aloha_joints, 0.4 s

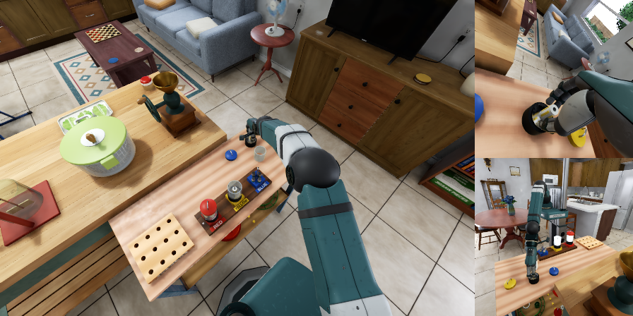R joints -59 66 62 11 0, 429 652 56, 2 4 -100, 51 86 5, 26, tips 15 26 124, 24 67 125, 6 67 125. Torso joints 726. Base. Head 50 57. Camera -15 227 805, 35 42 -84, 77 -64 0
[-1.036, 1.158, 1.091, 0.200, -0.002, 0.27, 0.015, 0.026, 0.124, 0.024, 0.067, 0.125, 0.006, 0.067, 0.125, 0.726, 0.000, 0.000, 0.000, 0.872, 0.995]

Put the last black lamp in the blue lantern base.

[-1.036, 1.158, 1.090, 0.200, -0.002, 0.13, 0.015, 0.033, 0.124, 0.024, 0.059, 0.125, 0.006, 0.059, 0.125, 0.726, 0.000, 0.000, 0.001, 0.871, 0.995]
